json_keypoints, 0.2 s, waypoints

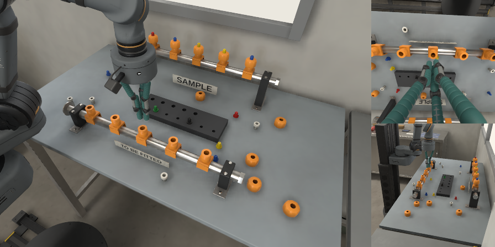R 386 -302 141, 0 0 -100, -69 72 0, 6. Base. Camera -5 -618 600, 64 30 -71, 43 -90 1
{"arm": {"points": [385.2, -302.7, 260.7, 394.9, -311.8, 140.7, 376.6, -292.8, 140.7]}, "base": [0.0, 0.0, 0.000]}

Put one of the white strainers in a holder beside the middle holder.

{"arm": {"points": [378.8, -302.6, 254.7, 389.2, -312.3, 134.7, 369.6, -292.0, 134.7]}}
